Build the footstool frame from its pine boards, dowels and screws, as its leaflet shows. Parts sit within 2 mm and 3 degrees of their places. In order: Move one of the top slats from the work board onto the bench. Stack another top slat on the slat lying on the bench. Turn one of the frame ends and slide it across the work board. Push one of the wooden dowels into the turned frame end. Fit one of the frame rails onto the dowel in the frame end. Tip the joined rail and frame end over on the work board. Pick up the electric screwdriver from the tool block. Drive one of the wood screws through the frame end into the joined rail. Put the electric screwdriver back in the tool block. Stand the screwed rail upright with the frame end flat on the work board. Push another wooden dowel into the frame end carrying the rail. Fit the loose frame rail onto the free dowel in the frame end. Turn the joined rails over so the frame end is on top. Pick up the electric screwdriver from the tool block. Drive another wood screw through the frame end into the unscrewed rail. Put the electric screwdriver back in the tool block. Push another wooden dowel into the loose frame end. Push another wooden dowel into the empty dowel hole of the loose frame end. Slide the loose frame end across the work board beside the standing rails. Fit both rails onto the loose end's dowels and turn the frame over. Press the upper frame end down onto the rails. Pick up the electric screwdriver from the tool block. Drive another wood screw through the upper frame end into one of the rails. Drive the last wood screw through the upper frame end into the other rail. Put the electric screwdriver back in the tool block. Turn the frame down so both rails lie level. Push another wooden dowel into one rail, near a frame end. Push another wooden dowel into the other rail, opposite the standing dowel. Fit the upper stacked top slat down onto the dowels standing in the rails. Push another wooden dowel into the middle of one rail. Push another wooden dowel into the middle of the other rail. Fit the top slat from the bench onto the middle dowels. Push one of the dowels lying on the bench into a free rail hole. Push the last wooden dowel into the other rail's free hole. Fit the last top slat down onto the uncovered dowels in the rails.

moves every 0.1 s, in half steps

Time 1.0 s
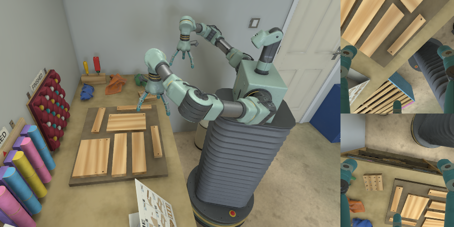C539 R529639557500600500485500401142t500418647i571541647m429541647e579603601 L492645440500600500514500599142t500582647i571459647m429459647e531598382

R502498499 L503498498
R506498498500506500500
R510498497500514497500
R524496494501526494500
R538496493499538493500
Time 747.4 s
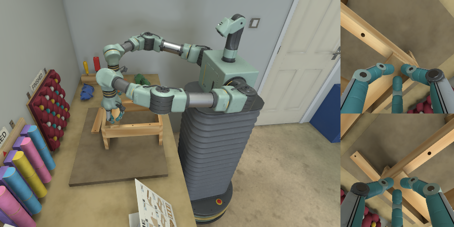C539 R433664496500600500549500413015t500484647i513508647m486508646e475605552 L441667439500600500480500402016t500516647i514492647m486492646e503609404

R544478612500512500500i502501500 L543456484e515488461
R545500632500514500500 L559474469e521494438
R545516640500514500500 L573492461e530502421
R544528641500516500500 L588508450e540510405
R547532638502514499500 L598516444
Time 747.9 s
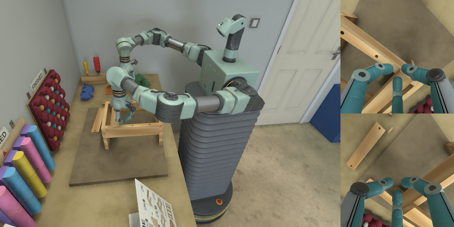C539 R443665525499600499539499408017t500483647i514508647m485508647e486606579 L456663432500600500480500402018t500517647i514491647m485492647e509607389

R548538637502514499500 L607526442
R548546637502514499500 L607532442
R545552637500514500500 L605538443
R544556635500514500500 L602540446
R542562632500512500500 L601544447
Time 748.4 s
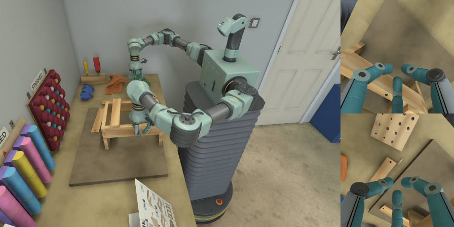C539 R453676556500600499529499404017t500483647i514508647m485508647e504613602 L478671419500600500480500402018t500517647i514491647m485492647e523613367

R542568627502512499500 L601546447
R542578622502512499500 L598546447
R538584615502514499500 L594546448
R534588595500512500500 L583542453
R525588572501510502500 L569536462
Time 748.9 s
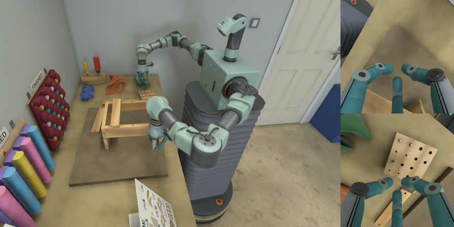C539 R460693579500600499520499402017t500483647i514508647m485508647e520620614 L497681409500600500480500402018t500517647i514491647m485492647e539620353

R516576541501508502500 L552528472
R506558518 L535518480
R502532503 L521510488
hold
hold
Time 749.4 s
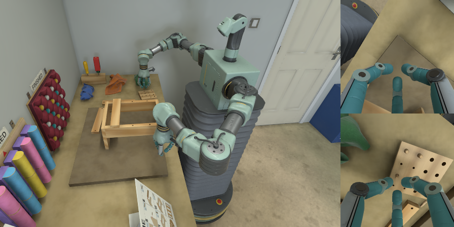C539 R462705585500600500517500401017t500483647i514508647m485508647e522622614 L504685405500600500480500402018t500517647i514491647m485492647e546622349

hold
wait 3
R499496498 L500498497
hold
hold
L502498499
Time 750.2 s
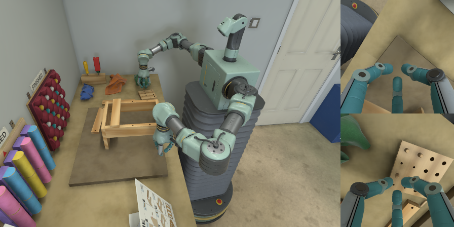C539 R461705585500600500517500401017t500483647i514508647m485508647e522622614 L504685405500600500480500402018t500517647i514491647m485492647e546622349

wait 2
R503510498
R503524498
R503538498
R504538499
R504534499
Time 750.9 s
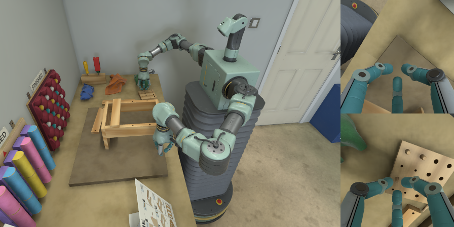C539 R461710585500600500517500401017t500483647i514508647m485508647e520624613 L504685405500600500480500402018t500517647i514491647m485492647e546622349

R504526499
R502514499
hold
hold
hold
Rt500506500i495497500m505498500
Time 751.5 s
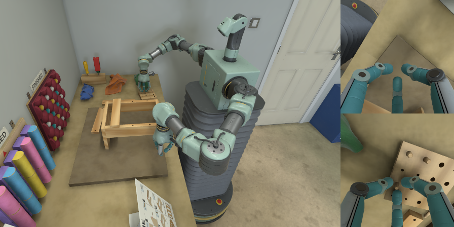C539 R462714585500600500517500401017t500483647i514508647m485508647e519625613 L504685405500600500480500402018t500517647i514491647m485492647e546622349

hold
Rt500506500m505497500
Rt500506500i495497500m505497500
Rt500506500i495497500m505497500
Rt500502499i499499499m501499499
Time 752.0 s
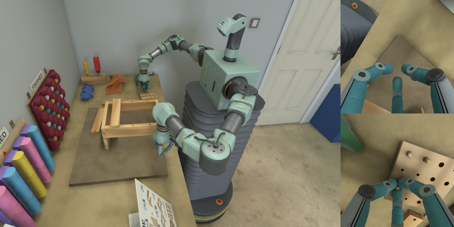C539 R462714585500600500517500401004t500491648i509505648m491506648e519625613 L504685405500600500480500402018t500517647i514491647m485492647e546622349

Rt500504497i495497496m506496496
Rt500507495i490495493m510494493
Rt500508495i489494493m511494493
Ri490495494m510494494
hold
hold
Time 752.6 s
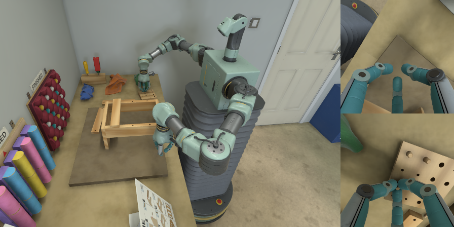C539 R462714585500600500517500401003t500491646i509505646m491505646e519625613 L504685405500600500480500402018t500517647i514491647m485492647e546622349

R503494498t500511495i487493492m514492492
R503490498t500511494i486492491m515492491
R502484499i485492491
R502480499t500511494
R502476499
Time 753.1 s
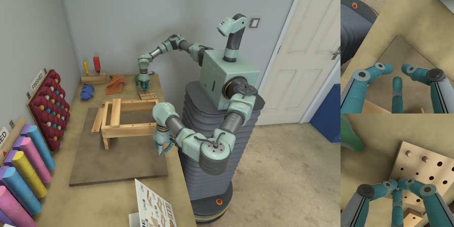C539 R462713585500600500517500401002t500492646i508505646m492505646e520625613 L504685405500600500480500402018t500517647i514491647m485492647e546622349

R503472498
R502472499
R502474499
R503482500
hold
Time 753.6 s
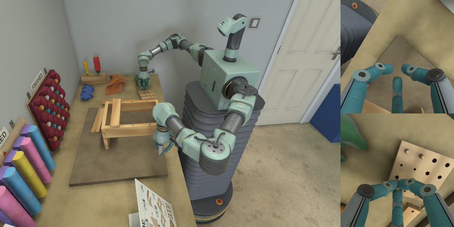C539 R461708585500600500517500401002t500492646i508505646m492505646e521623614 L504685405500600500480500402018t500517647i514491647m485492647e546622349

hold
hold
R502478493
R502458483
R503432458
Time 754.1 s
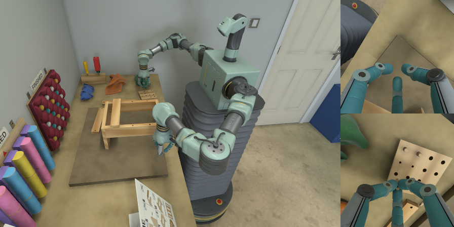C539 R462704583500600500517500401002t500492646i508505646m492505646e522623614 L504685405500600500480500402018t500517647i514491647m485492647e546622349

R505420428e477480490
R503414396e457478478
R503416376e444478467
R503424364e430480453
R505428360m515491490e421478444
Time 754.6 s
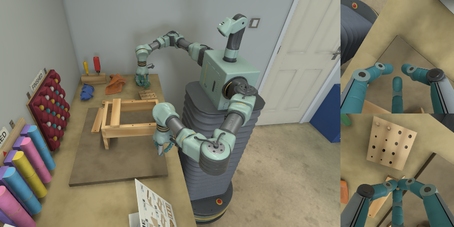C539 R462686559500600500517500401002t500492646i508505646m492505646e514618610 L504685405500600500480500402018t500517647i514491647m485492647e546622349

R505434357e416474434
R505438357 L503498500
R506442354
R504444352
R504448352
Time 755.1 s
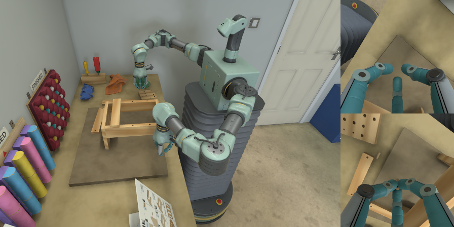C539 R462674527500600500517500401002t500492646i508505646m492505646e495613593 L504685405500600500480500402018t500517647i514491647m485492647e546623349

R504452352
R504454352
R505456350i485493491
R505458350
R505462350
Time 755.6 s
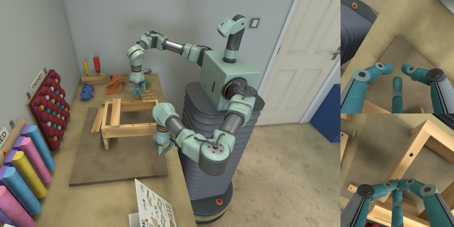C539 R463664494500600500517500401002t500492646i508505646m492505646e479608566 L504685405500600500480500402018t500517647i514491647m485492647e546623349

R505466350
R505472350
R505476347
R505482350
R505494357
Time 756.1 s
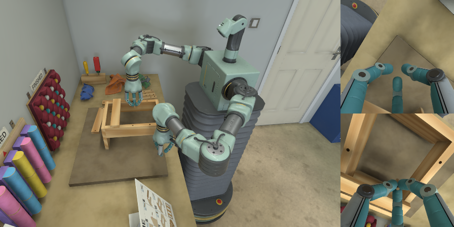C539 R463659460500600501517500401002t500492646i508505646m492505646e474604533 L504685405500600500480500402018t500517647i514491647m485492647e546623349

R505506369
R504522398
R503534429
R501542466
R500542487
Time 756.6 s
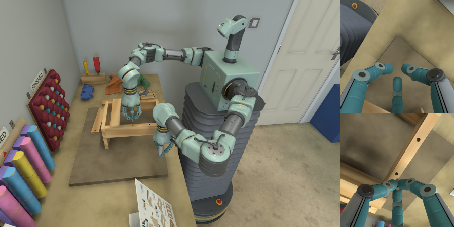C539 R464666441500600501517500401002t500492646i508505646m492505646e476607511 L504685405500600500480501402018t500517647i514491647m485492647e546623349

R501528502
hold
hold
hold
hold
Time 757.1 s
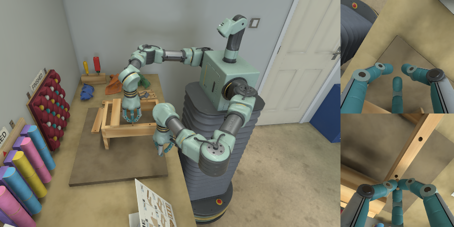C539 R464668441500600500517500401002t500492646i508505646m492505646e476610511 L504685405500600500480501402018t500517647i514491647m485492647e546623349

hold
hold
R502498509
hold
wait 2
R500502500
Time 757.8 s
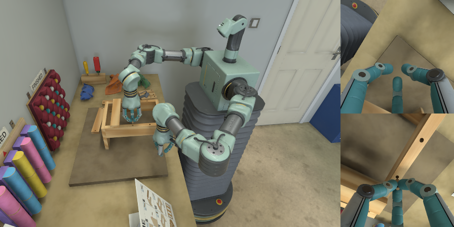C539 R464669442500600500517500401002t500492646i508505646m492505646e476610512 L504685405500600500480500402018t500517647i514491647m485492647e546623349

R500506500
R500510500
R501512502
R502514503
R502516503
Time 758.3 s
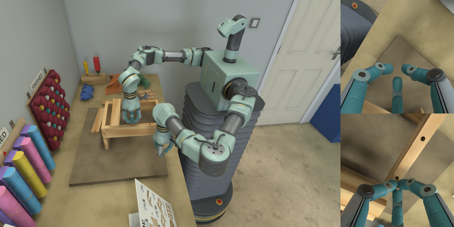C539 R463671441500600500517500401002t500492646i508505646m492505646e476611511 L504685405500600500480500402018t500517647i514491647m485492647e546623349

R502516503
R502514503
R502510503
hold
hold
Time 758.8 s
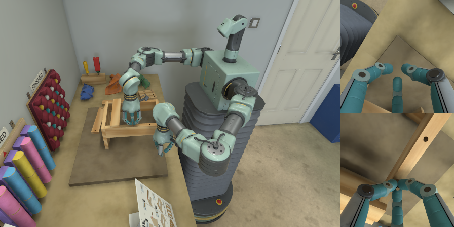C539 R463674442500600500517500401002t500492646i508505646m492505646e476613511 L504685405500600500480500402018t500517647i514491647m485492647e546623349

hold
R501500502t500506497i493496496m508496495
R501496502t500501500i499500500m500500501
R501484502t500499500i501501500m499501500
R503474500t500497500i502502500m498501500
R504468499t500497499i503502499m497502499
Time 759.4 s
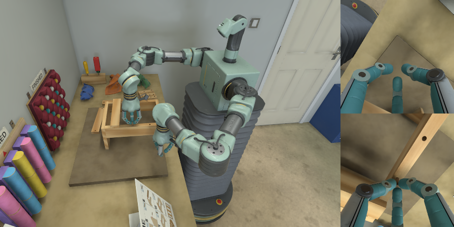C539 R463672441500600500517500401006t500489647i510506646m491505646e476612511 L504685405500600500480501402018t500517647i514491647m485492647e546623349

R505470496t500494500i504503500m495503500
R506478488t500495500
R507488482
R507496482i502501500
Ri501500500
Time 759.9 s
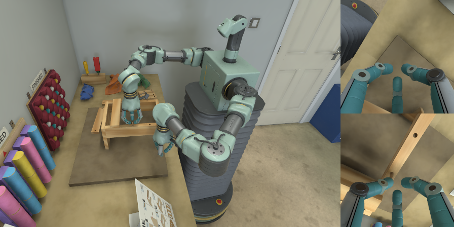C539 R464668438500600500517500401017t500484647i514509646m486508646e477609508 L504685405500600500480500402018t500517647i514491647m485492647e546623349

R503504498
R501510502
R501520504
R502524506
R503528508
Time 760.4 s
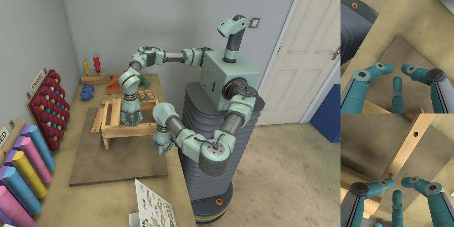C539 R464671438500600500517500401016t500485645i514508646m486508646e477611507 L504685405500600500480500402018t500517647i514491647m485492647e546623349

R503534508t500498501
R503540508
R504544505t500495503
R504548505t500493504
R505552504t500491505
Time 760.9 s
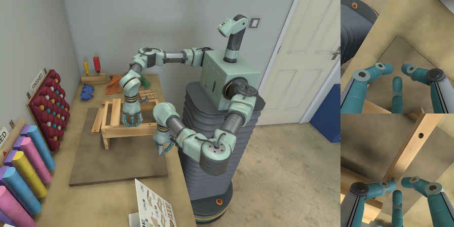C539 R464674439499600500517501401013t500489642i514508646m486508646e476613508 L504685405500600500480500402018t500517647i514491647m485492647e546623349

R505548504t500489507
R506544501t500487508
Rt500484510
Rt500482511
Rt500480511
Rt500478511
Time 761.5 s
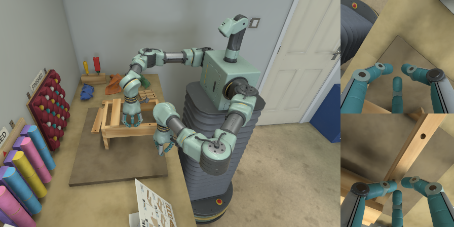C539 R464675440498600500517500401012t500490642i514508646m486508646e476614508 L504685405500600500480500402018t500517647i514491647m485492647e546623349

R506536498t500477511
R505522494t500476511
R504504492t500475511
R504486495
R502470503t500479507
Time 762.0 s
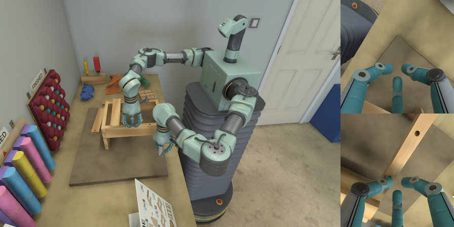C539 R464673437499600501517501402020t500479650i514508646m486508646e477613506 L504685404500600501480501402018t500517647i514491647m485492647e546623349

R501452517t500490502
R503436533499498498500t500512495
R505442562499496498500t500516494 L506496505498500501500
R506458592500494497500t500513495
R503478622502496499500
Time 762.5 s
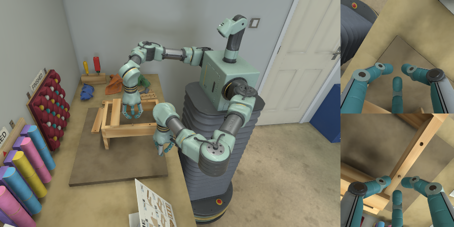C539 R464663446501600500519500402019t500480648i514508646m486508646e475606516 L504685405500600500480500402018t500517647i514491647m485492647e546623349

R502494640503496498500
R505508650503496498500
R508516653502496496500
R511522654
R512524653502498499500
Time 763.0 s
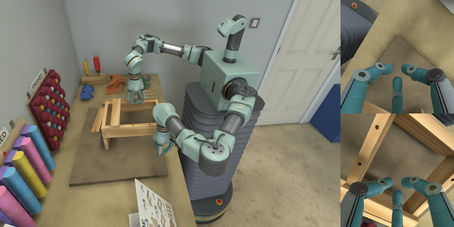C539 R465664475502600501522501402018t500482647i514508646m486508646e475606547 L504685405500600500480500402018t500517647i514491647m485492647e546623349

R512528650502498499500
R514530649502498499500
R514534649502498499500
R516536647
R517538646
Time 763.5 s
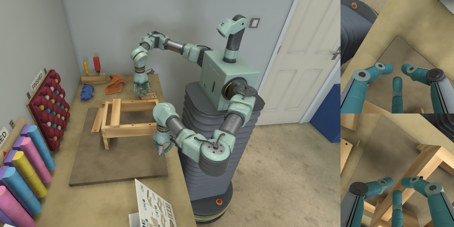C539 R467672511502600502523501403018t500482647i514508646m486508646e485611578 L504685405500600500480500402018t500517647i514491647m485492647e546623349

R519538645
R519540645500502500500
R520540644
R520542644501504502500e599520595
R525544643501504502500e603518584
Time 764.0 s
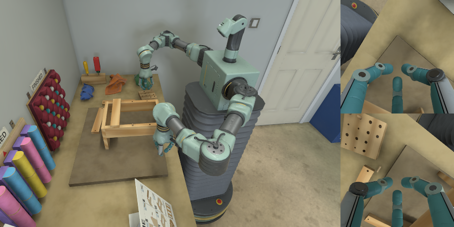C539 R471681540502600501522501403018t500482647i514508646m486508646e505616603 L504685405500600500480500402018t500517647i514491647m485492647e546623349

R524548641500504503500e604516576
R527552639498504501500e606516565
R526556634498504501500 L502498499
R524556623498504501500
R522560600500504503500
